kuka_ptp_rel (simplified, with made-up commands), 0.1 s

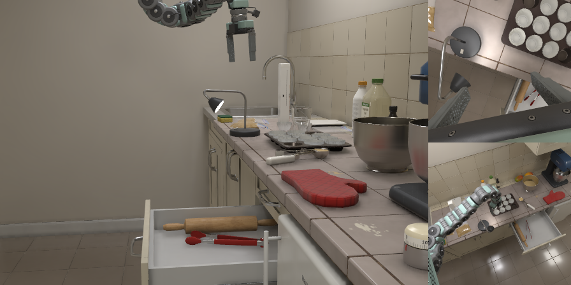R joints 21 34 31 4 -5 -37 73, 368 -575 1244, 7 0 -100, 38 -92 2, 110. Torso joints 549. Base. Camera -323 -2448 1236, 29 94 -16, 96 -29 -1

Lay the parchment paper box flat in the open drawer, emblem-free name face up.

SET_base({forward 31.2, left 7.8, turn_left 1.07})
